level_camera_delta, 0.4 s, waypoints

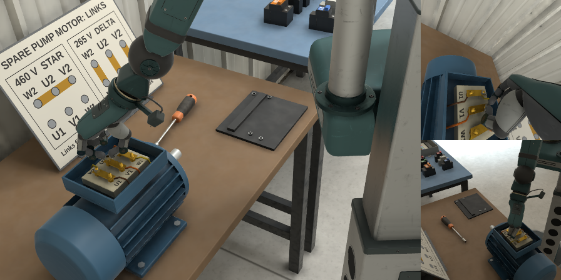R -240 657 755, -2 99 11, -99 0 -17, 1, tips 18 34 107, 19 54 107, 6 45 64. Base. Camera 868, -4 64 77, 100 6 0

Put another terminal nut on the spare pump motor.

R500502500496505500499t500504498i501496499m500499501 B500500500
